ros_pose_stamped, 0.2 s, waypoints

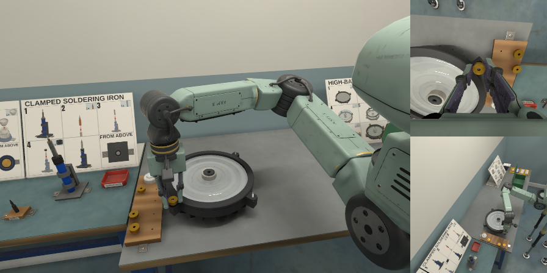R 467 366 99, 0 0 -100, -5 100 0, 24. Base. Camera 51 324 493, 88 -11 -47, -14 -99 -4
pose: {position: {x: 0.4667, y: 0.3660, z: 0.0994}, orientation: {x: 0.025, y: -1.000, z: 0.000, w: 0.000}}
gripper: {position: 0.0235}
base: {forward: 0.0000, left: 0.0000, turn_left: 0.000}

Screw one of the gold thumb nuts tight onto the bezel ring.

pose: {position: {x: 0.4668, y: 0.3660, z: 0.0994}, orientation: {x: -0.227, y: -0.974, z: 0.000, w: 0.000}}
gripper: {position: 0.0119}
base: {forward: 0.0001, left: 0.0000, turn_left: 0.000}
